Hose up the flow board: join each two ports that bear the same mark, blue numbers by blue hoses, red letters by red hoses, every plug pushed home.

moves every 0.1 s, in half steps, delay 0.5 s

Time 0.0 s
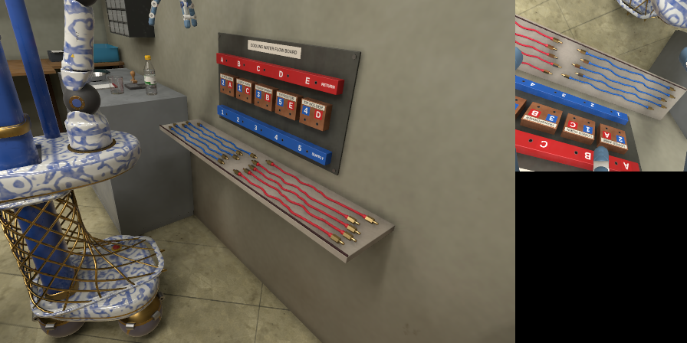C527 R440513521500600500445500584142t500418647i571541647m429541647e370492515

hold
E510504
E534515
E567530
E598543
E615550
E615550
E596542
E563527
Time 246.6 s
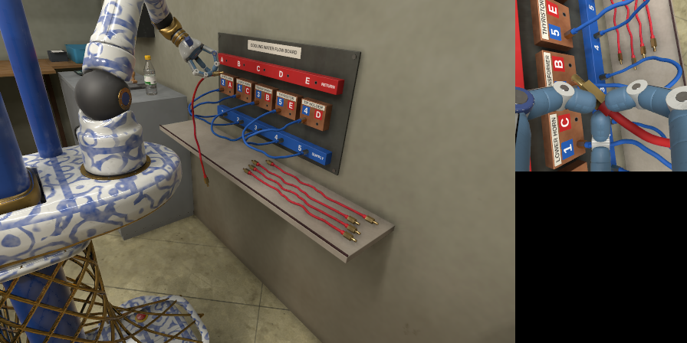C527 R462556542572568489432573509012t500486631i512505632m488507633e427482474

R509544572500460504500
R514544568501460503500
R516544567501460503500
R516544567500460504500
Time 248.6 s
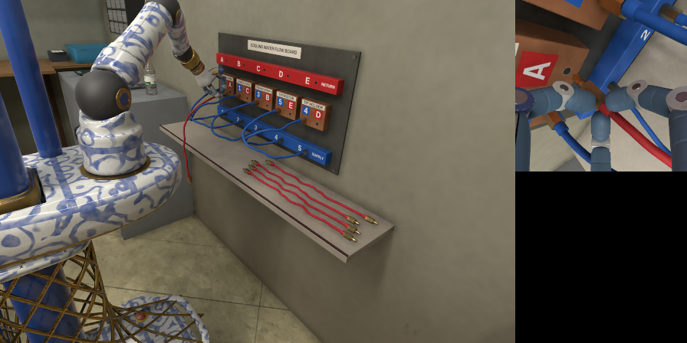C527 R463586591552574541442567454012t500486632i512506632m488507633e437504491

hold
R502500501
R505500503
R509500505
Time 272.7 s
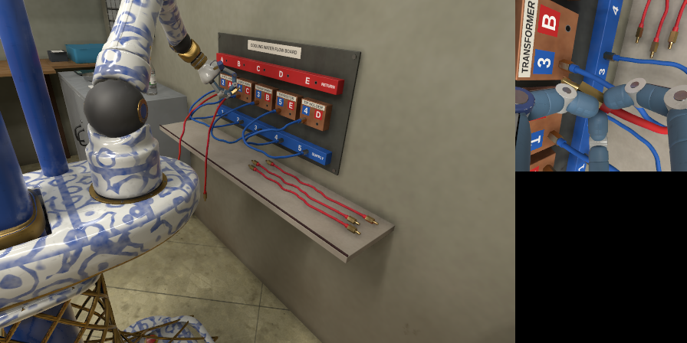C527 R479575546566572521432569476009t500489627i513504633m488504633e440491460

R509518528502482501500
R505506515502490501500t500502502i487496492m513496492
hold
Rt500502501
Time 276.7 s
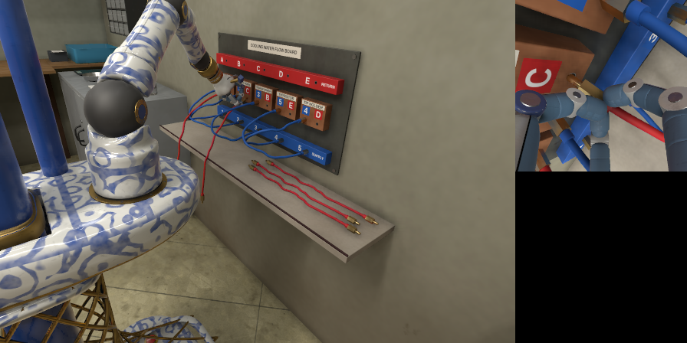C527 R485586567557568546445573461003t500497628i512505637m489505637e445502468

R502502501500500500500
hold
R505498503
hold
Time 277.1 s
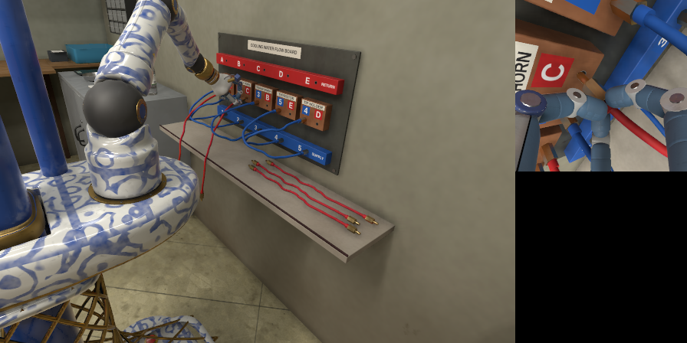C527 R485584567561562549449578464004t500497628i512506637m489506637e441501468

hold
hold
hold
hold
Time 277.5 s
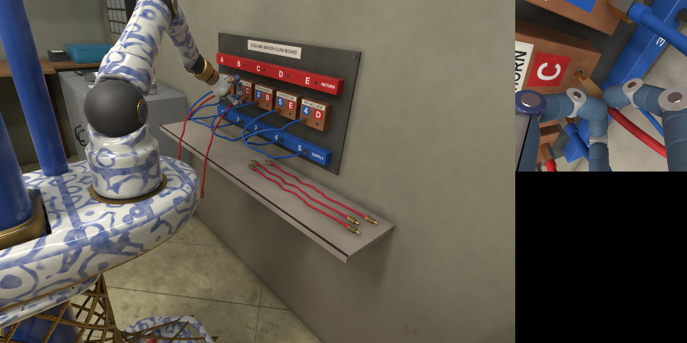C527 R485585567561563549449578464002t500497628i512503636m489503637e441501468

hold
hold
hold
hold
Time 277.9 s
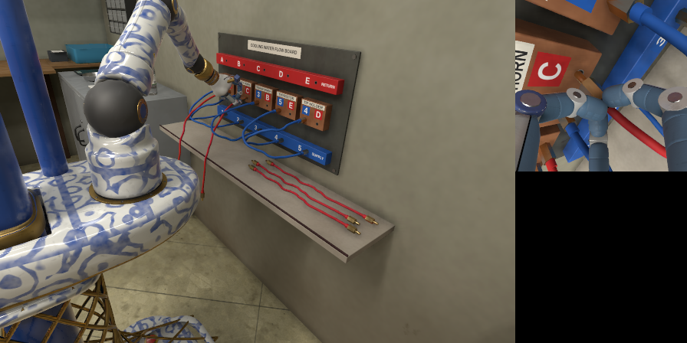C527 R485585567561563549449578464002t500497628i512503636m489503637e441501468

hold
hold
hold
hold
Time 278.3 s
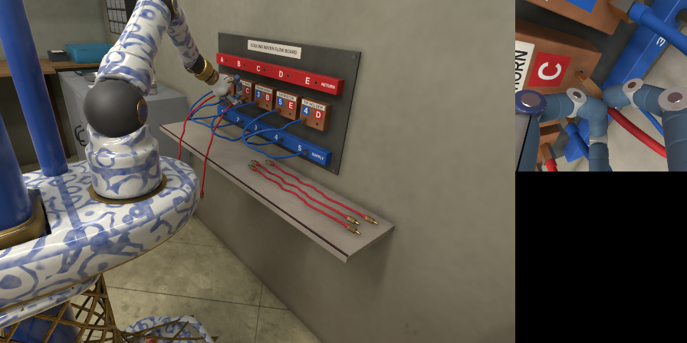C527 R485585567561563549449578464002t500497628i512503636m489503637e441501468

hold
R505492503498500503500
R507488504494500506500
R507484504492500509500
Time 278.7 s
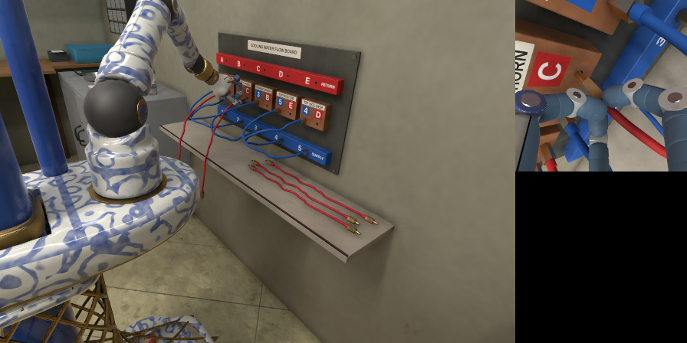C527 R485585567561563549449578464002t500497628i512503636m489503637e441501468

R509482505490500513500
R510480506488500516500
R510482506489498515500
R510486506491498511500
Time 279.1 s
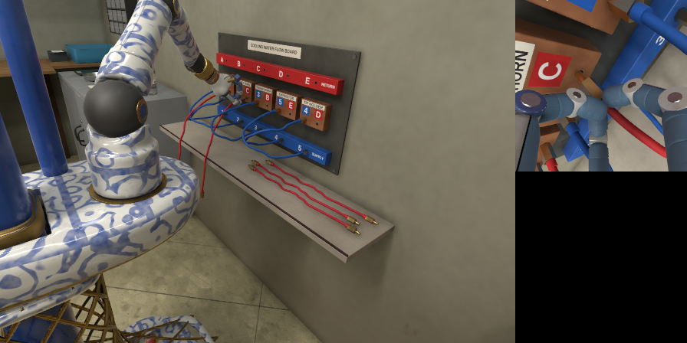C527 R484584567559566547447576462002t500497628i512503636m489503637e442501468

R510490506493500508500
R510494506497500505500
hold
hold
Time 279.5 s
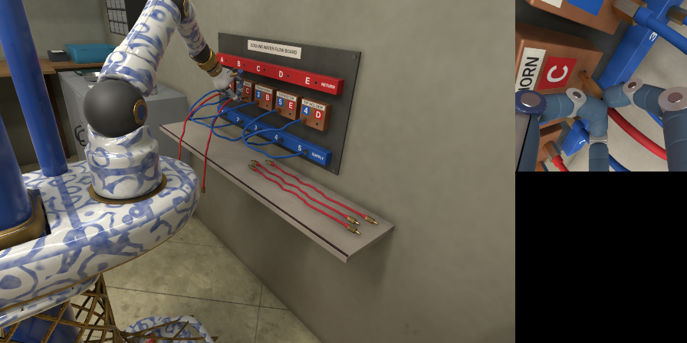C527 R485581567552574542439567457002t500497628i512504636m488504637e448500467

hold
hold
hold
hold
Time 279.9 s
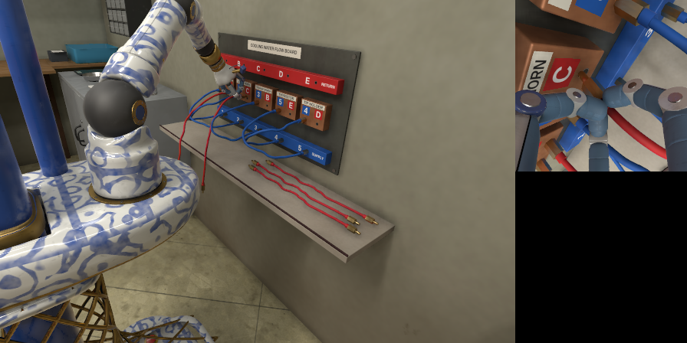C527 R485580567548579538436561454002t500497628i512504636m488504637e452502467

hold
hold
hold
hold
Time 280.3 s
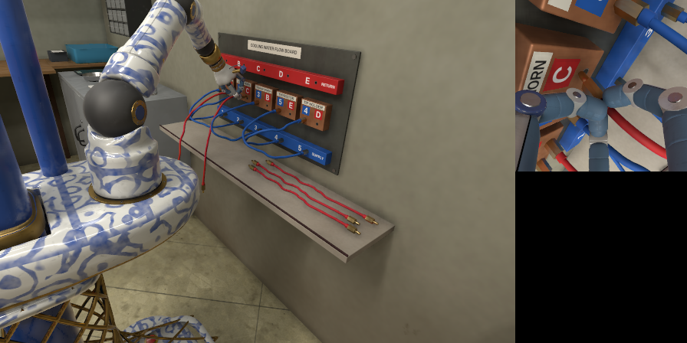C527 R485580567548579539436561454002t500497628i512504636m488504637e452501467

hold
hold
R511502504
R511506504
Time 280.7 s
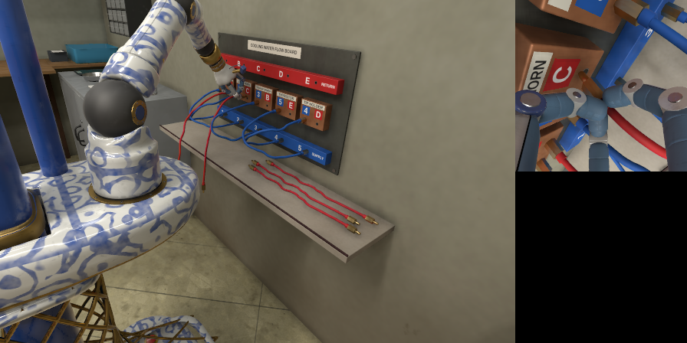C527 R485580567548579539436561454002t500497628i512504636m488504637e452501467

R510508506
R510508506
hold
R511502504
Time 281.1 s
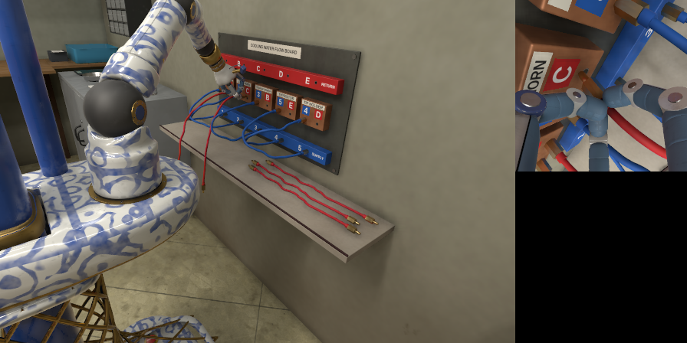C527 R485580567548579539436561454002t500497628i512504636m488504637e452502467

hold
hold
hold
hold
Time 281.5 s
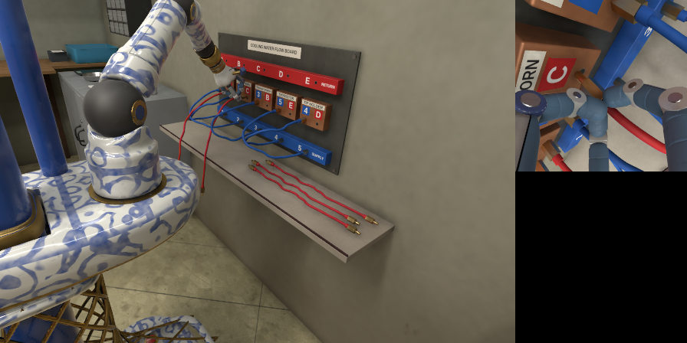C527 R484582567548579539436561454003t500497628i512504636m488503637e452502467

hold
hold
R508500502
R504502500
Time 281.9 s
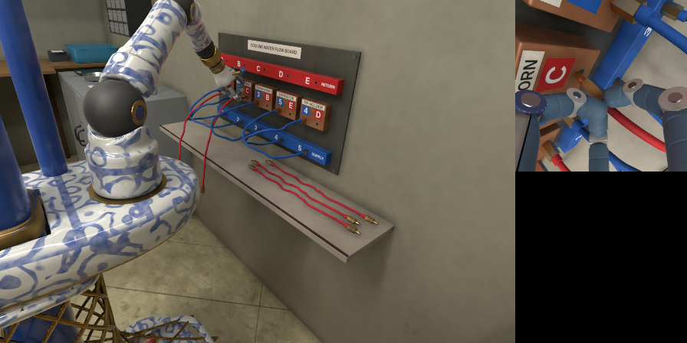C527 R484582567548579539436561454002t500497628i512504636m488503637e452502467

R504506500
R504508500t500497503i486496492m513496492
R504506500t500499502i484495489m516495489
Rt500501500i482494487m518493487
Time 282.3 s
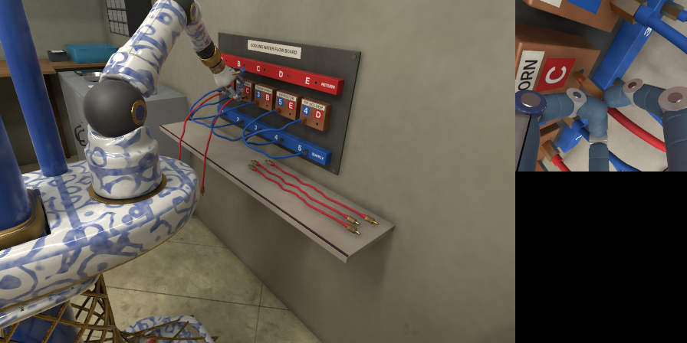C527 R484582567548579539436561454002t500497628i512503636m488503637e452502467

hold
hold
R503500499
R499500497
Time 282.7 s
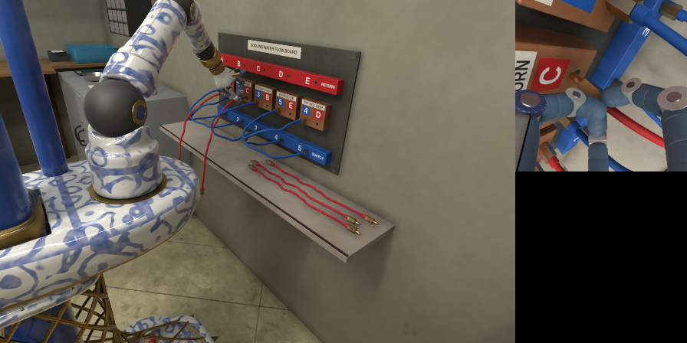C527 R484583567548579539436562454003t500496628i512502636m488503636e452502467

R498498496
R496500495
R497502498t500499502i483496489m517496489
R500506500t500498502i485497490m515497490
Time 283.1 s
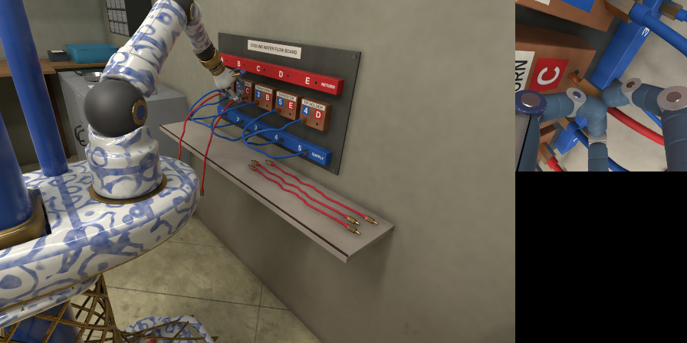C527 R484583567548579539436562454002t500496628i512502636m488502636e452502467

R500508500
R500508500
hold
hold
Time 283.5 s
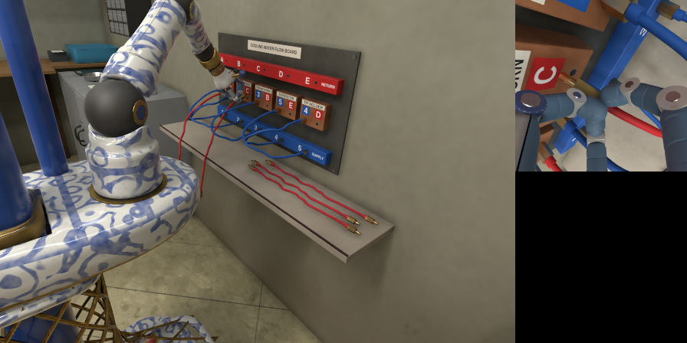C527 R484584566548579539436562454001t500497627i512501636m489500636e451501467

hold
hold
hold
R498498499
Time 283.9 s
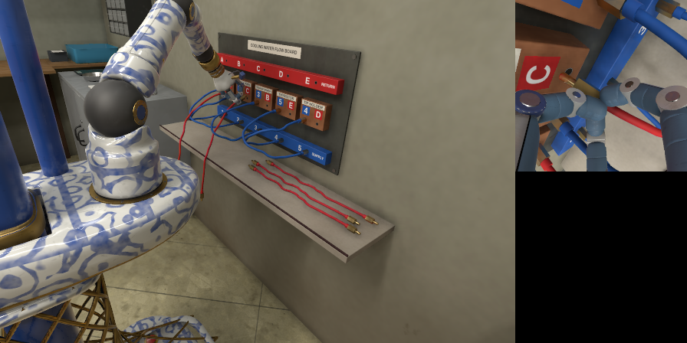C527 R484585566548579539436562454002t500496627i512501636m489500636e451502467

hold
hold
hold
hold
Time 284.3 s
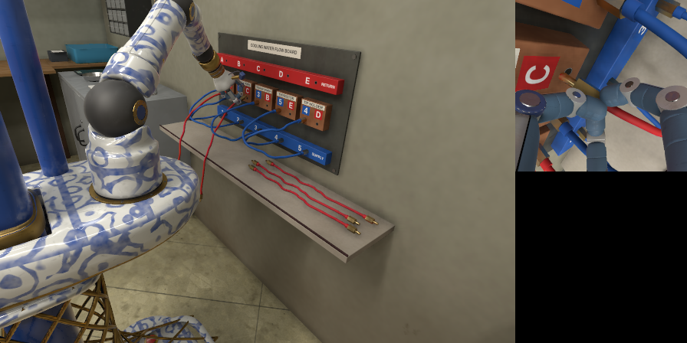C527 R484585566548579539436562454002t500496627i512501636m489500636e451502467

hold
hold
hold
hold
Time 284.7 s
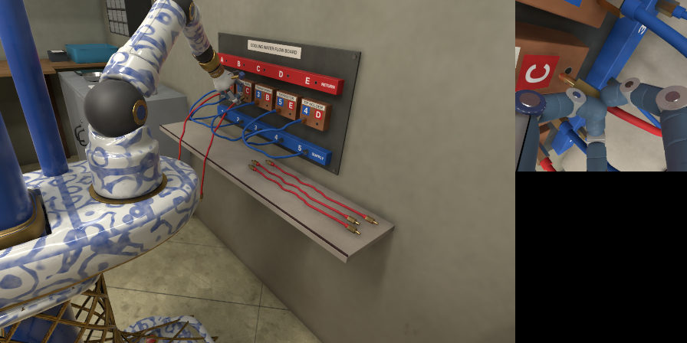C527 R484585566548579539436562454002t500496627i512501636m489500636e451502467

hold
hold
R499500497499500502500
R501504498495498504500
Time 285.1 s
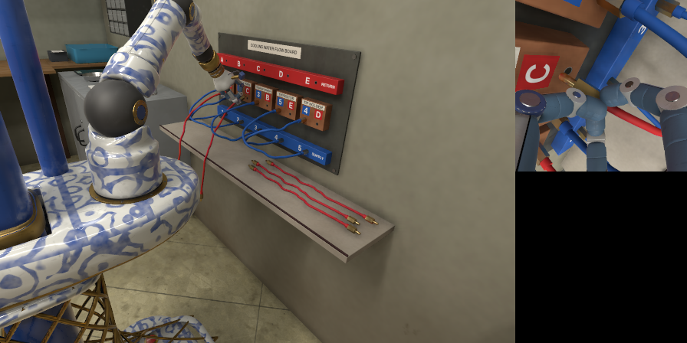C527 R484585566548579539436562454002t500496627i512501636m489500636e451502467

R502506501492496509500
R502508501491496511500
R500506500492496509500
R501504498493498508500
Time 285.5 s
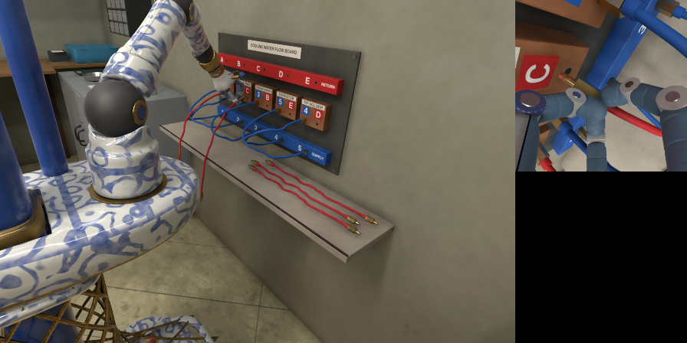C527 R484585566548579539436561454002t500496627i512501636m489500636e451502467

R501502498
hold
hold
hold
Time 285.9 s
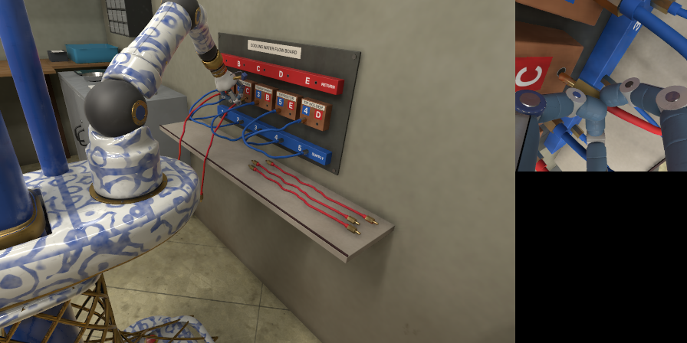C527 R484587566542584535434555449002t500496627i512501636m489500636e455504468

R500500500
R501500503
R502500504
R506500506
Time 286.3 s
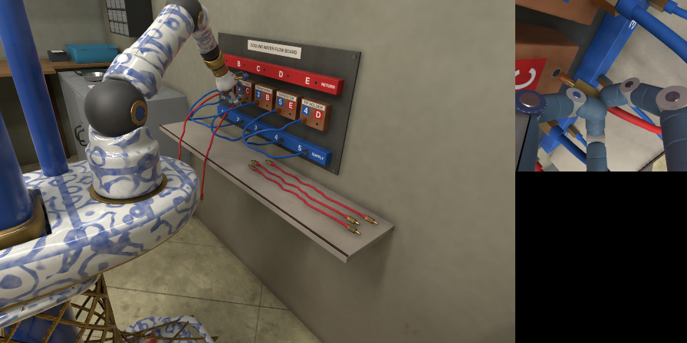C527 R484588566540585534433552448002t500497627i512501636m489500636e456505468

R507500504
R507500504
hold
R502498501
hold
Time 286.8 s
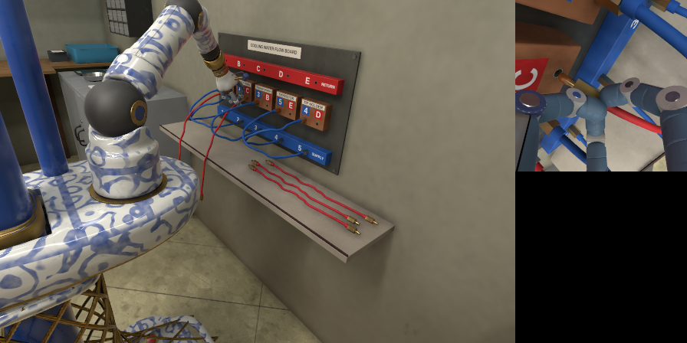C527 R484588567540585534433552448002t500497627i512501636m489500636e456506468

hold
hold
hold
hold
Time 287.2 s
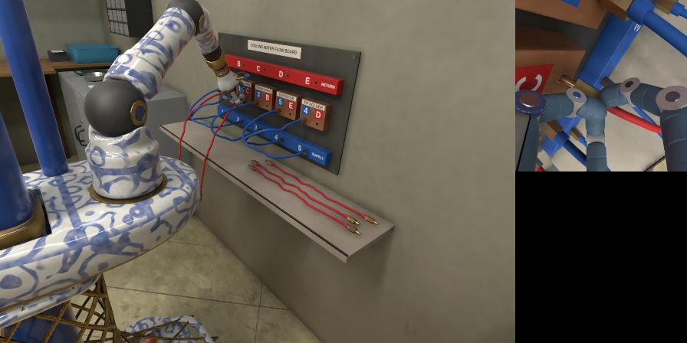C527 R485588567540585534433552448001t500497627i512501636m489500636e457507469

hold
hold
R501496498502498497500
R501492498504496493500
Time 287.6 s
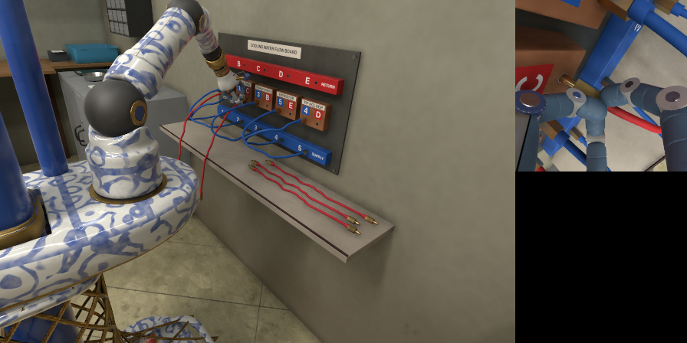C527 R485588567540585534433552448001t500497627i512501636m489500636e457507469

R503488499507494488500
R505486499510492483500
R505484499513494478500t500499502
R504484500517498475500t500500501i484495488m517496488
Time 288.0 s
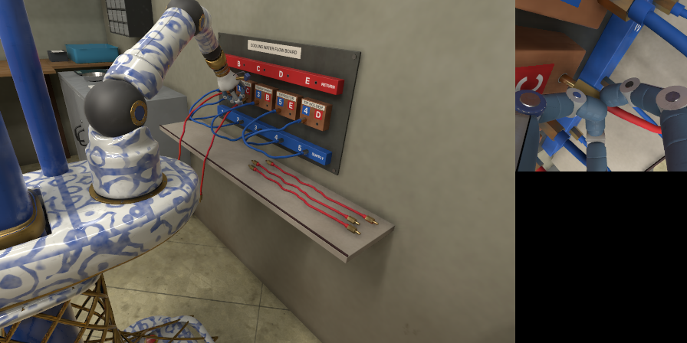C527 R485588567540585534433553448001t500497627i512501636m489500636e457507469

R503486502518498478500i483493487m518495487
R505488503517500480500i482492486
R505492503512500484500
R505494503509500489500t500501500m518493485
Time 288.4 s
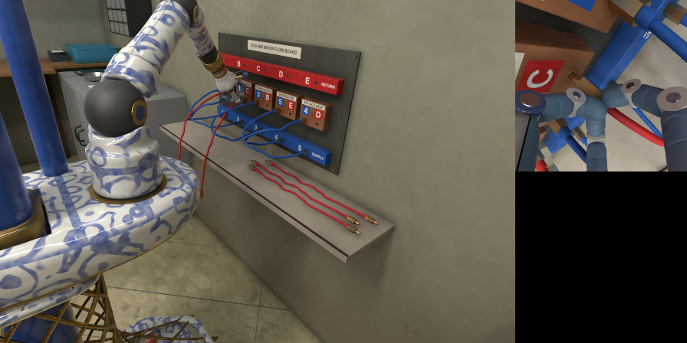C527 R486585567548576543443564449002t500497628i511503637m488501636e452502467

hold
R502496501
hold
hold
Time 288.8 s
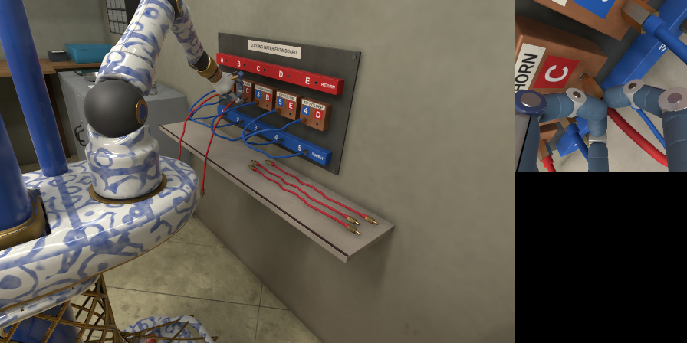C527 R486584567558565550453576456002t500496628i511504637m488502637e444500467

R510498503t500502499i481491485m520493484
R517500507t500503499i480490484m521492483
R521502512
R523500516
R527498518t500502499i479490484
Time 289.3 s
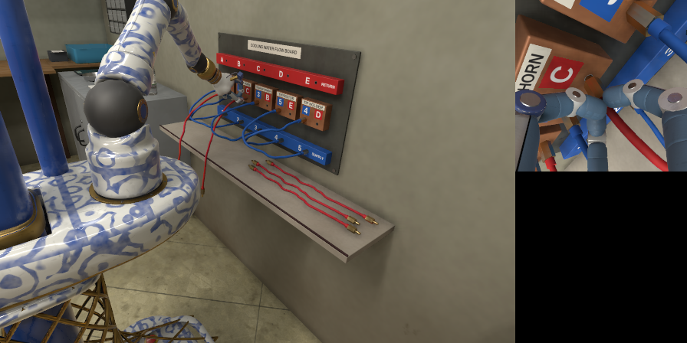C527 R486583568559562552455579458003t500496628i511504637m488502637e441500467

R531500518
R526502515
R524502514m521491484
R517502510
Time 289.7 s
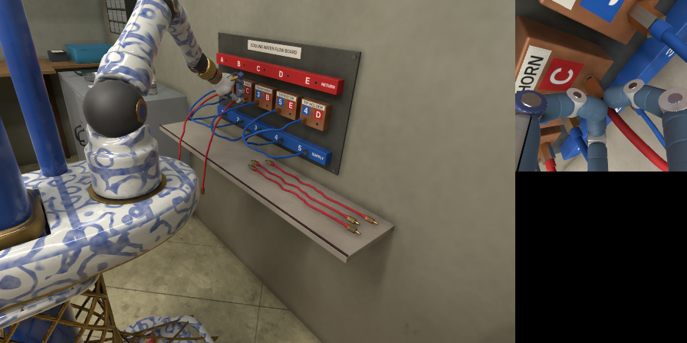C527 R487584568559562552455579457002t500498628i512505636m488502637e442501468

R511502504
R505502499
R502500497
R502500497m522492484
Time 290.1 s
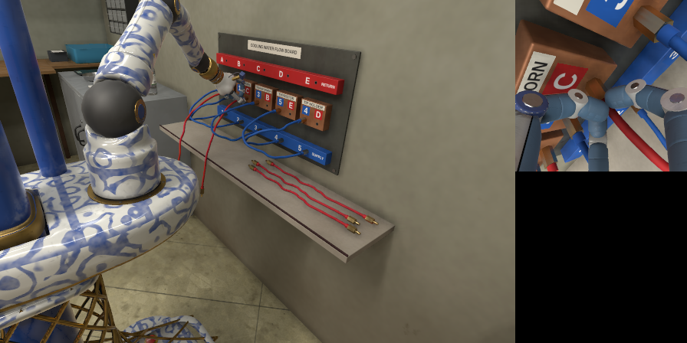C527 R488583569559562552455578457002t500498627i512506636m488503636e443502468

hold
Rm522493483
hold
hold
